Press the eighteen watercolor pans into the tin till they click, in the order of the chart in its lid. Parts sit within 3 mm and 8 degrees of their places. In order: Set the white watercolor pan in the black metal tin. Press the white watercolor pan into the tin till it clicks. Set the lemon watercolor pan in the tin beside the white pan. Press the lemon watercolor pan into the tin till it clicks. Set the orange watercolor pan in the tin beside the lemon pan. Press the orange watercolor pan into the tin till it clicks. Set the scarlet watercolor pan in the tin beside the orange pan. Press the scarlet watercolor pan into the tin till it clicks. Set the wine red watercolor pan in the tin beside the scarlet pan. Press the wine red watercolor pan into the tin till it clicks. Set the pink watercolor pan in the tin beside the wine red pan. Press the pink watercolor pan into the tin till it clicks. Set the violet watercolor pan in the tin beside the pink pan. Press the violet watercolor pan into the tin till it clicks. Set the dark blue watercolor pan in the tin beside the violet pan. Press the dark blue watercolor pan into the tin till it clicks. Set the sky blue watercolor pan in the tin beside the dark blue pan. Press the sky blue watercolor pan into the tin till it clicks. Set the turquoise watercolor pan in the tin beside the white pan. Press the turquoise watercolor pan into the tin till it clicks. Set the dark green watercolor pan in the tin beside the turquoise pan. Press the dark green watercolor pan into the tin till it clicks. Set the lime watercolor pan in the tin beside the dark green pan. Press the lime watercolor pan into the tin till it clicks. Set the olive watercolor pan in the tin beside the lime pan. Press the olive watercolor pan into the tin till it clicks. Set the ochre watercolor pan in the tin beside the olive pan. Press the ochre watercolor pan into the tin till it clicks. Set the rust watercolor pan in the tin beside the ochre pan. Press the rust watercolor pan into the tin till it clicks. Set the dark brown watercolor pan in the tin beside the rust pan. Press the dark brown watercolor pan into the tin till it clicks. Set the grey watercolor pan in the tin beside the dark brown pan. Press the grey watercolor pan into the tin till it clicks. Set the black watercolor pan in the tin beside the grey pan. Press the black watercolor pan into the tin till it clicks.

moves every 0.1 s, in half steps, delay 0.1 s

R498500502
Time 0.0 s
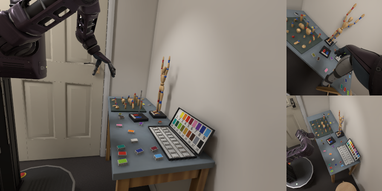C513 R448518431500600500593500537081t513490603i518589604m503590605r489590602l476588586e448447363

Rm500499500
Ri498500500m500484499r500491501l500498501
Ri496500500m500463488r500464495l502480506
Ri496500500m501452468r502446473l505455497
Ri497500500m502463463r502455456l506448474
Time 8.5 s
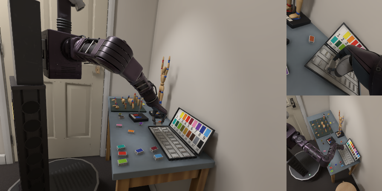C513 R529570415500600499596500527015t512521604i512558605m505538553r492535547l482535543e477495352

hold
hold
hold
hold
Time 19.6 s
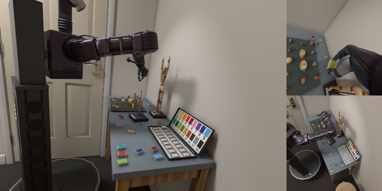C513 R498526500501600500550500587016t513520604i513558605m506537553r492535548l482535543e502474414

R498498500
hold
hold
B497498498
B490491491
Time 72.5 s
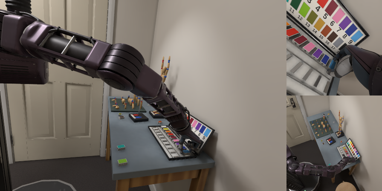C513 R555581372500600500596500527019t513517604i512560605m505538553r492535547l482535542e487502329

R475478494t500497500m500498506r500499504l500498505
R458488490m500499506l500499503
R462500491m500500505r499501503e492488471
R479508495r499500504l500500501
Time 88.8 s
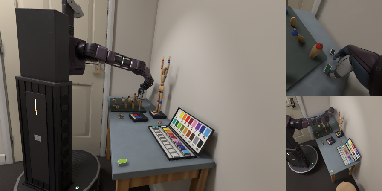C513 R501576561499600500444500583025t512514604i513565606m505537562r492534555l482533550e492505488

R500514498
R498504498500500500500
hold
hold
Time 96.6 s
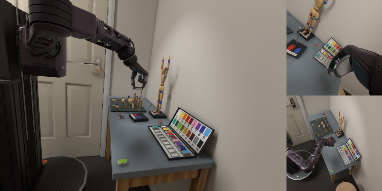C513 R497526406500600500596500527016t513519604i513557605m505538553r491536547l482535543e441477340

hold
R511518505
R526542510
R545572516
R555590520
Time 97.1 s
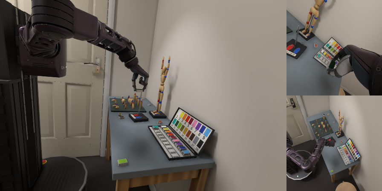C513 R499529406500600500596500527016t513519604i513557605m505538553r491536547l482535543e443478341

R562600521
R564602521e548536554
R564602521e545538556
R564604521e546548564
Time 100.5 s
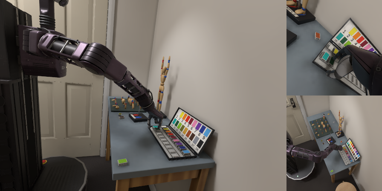C513 R523578414500600500597500525026t512513604i513566605m505537559r492534551l481533548e460500366

R492534499r500500502l501500501
R490546497r500500502l500500501
R489548495
R496518499i500499501r500500502
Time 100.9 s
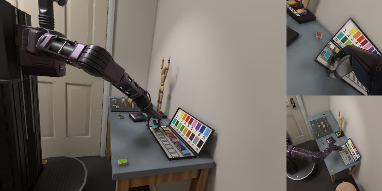C513 R522579414503600502597497525026t512513604i512566605m505536562r492533554l482533550e460502365

R499486496i501497501e504474499
R496476484i501496501
R483474466499496504500
R463484439498494502500i500500501
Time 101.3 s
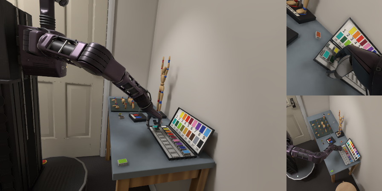C513 R522577413501600501597499525025t512513604i513565605m505536562r492533555l482533550e459499364

R453492416500494500500i500501500
R448498404500494500500
R447500401500494500500
R447498403498494500500
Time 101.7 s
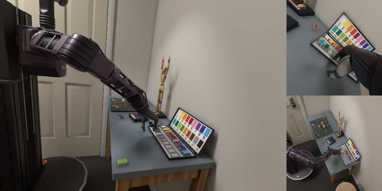C513 R515575397501600501596499529025t512513604i513565606m505536562r492533556l482533550e451497349

R447498403500494502500
R448500404500494502500
R448500404500494500500
R447500403500494500500e422502449
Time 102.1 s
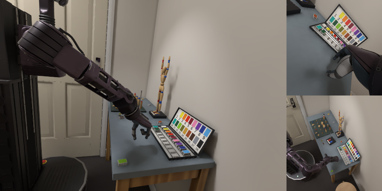C513 R505575377500600501594500533025t512513604i513565605m505536562r492533556l482533550e438495335

R448502404500494500500e421506455
R453508414498492500500
R461514427498492500500
R474516449
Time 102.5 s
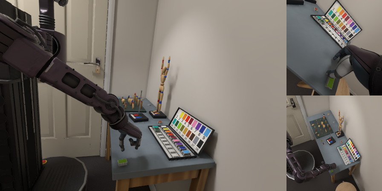C513 R495576358500600501593499537025t512513604i513565605m505536562r492533556l482533550e423495326

R483516468500496500500
R490510487
hold
R498498502
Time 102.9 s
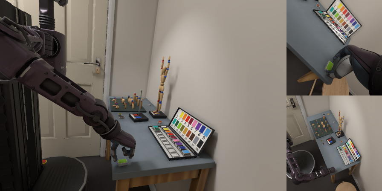C513 R491579350501600501592499540025t512513604i513565605m505536562r492533556l482533550e419495324

hold
hold
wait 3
R499500504
hold
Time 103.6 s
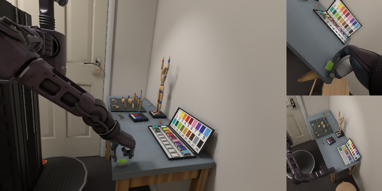C513 R491579350500600500592499540025t512513604i513565605m505536562r492533556l482533550e419495324

hold
hold
R499510504500502500500t500505500i500495500
R499520504
R499520504i500495500
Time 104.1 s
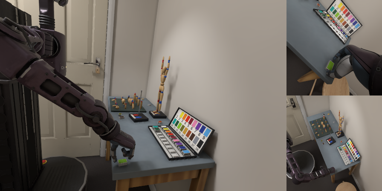C513 R491580350500600501592500539022t512515604i513563606m505536562r492533556l482533550e420495324

R499510504500502500500t500504500i500494500
R498504502t500504500i500494500
R498498502t500504500i500494500
R498484502t500502499i500496499
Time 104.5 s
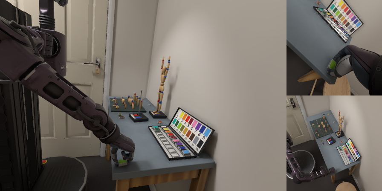C513 R491582350500600501592499539016t512519605i513558606m505536562r492533556l482533550e421496325

R501468506t501507499i501492498m500500499r500501498l501500499
R511462521498502500500t501512497i502488496m500500497r500500497l501500498
R524466539498504500500t501513497
R544480564500504500500t501514497i501488497m500500497r500500498l501500498
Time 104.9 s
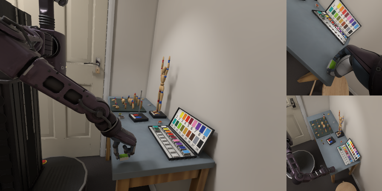C513 R492577352500600500593500538015t513519604i513556605m505536560r492534554l482533549e419495324

R559492586500504500500m500500497r500500498l501500498
R567500597500504500500r500500498
R569500601500506500500m500500497r500500498l500500498
R567498597500506500500
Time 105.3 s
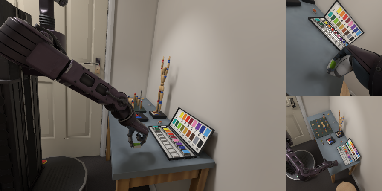C513 R504575369500600500594500535015t513520604i512557605m506536557r492533551l483533547e431496331

R567498599500506500500m500500497r500500498l500500498
R567498599500506498500
R567498601
R567498599500504498500m500501499r500501498l500501499
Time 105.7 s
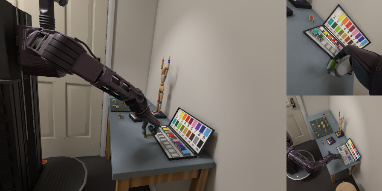C513 R517575389500600500595500531015t513520604i512557605m506536554r492533549l482533545e446499344

R564498594500506500500
R552504577500506500500
R536510555500504498500
R519516532500502498500
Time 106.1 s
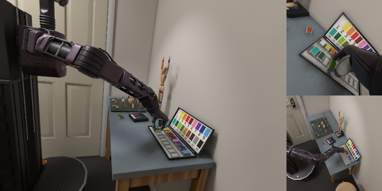C513 R529576406499600500596501528015t513520604i512557605m506537553r492534548l482534544e458502361

R508518515
R501514506
hold
hold
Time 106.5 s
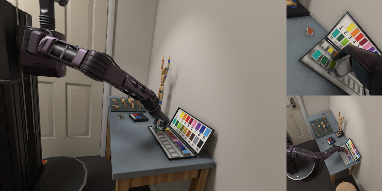C513 R531579409500600500596500528015t513520604i512557605m506537553r492534548l482534544e460505367

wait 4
Rt500512497r499501499l500501499
hold
R498498498
hold
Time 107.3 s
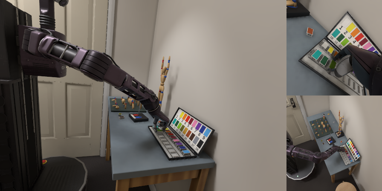C513 R531579409500600500596500528015t512520604i512557605m506537553r491535547l482535543e460505367

hold
hold
R498504502500504500500t500506499i501493499
R496512503t501500500i500499500
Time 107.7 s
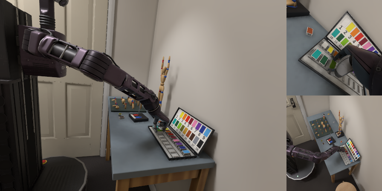C513 R531579409500600500596500527015t512520604i512557605m506537553r491535547l482535543e460505367

Rt500498500i500502500
R496500501t500496500i500504500
R496484501t499493500i500508500m500500502r500500501l500500501
R492474499t500495500m500500505r500499505l501498502
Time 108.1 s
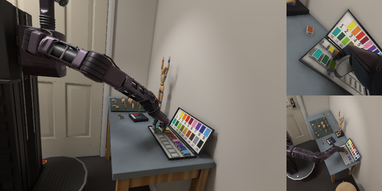C513 R531581409500600500597500526020t512517604i512560606m506537553r491535547l482535543e460506367

R475478494t500498500r500499504l500498504
R460488490t501500500i501501500m500500505l500499503
R466500489500502500500m500500504r500500502l500500502
R481508495m500499504l501500501
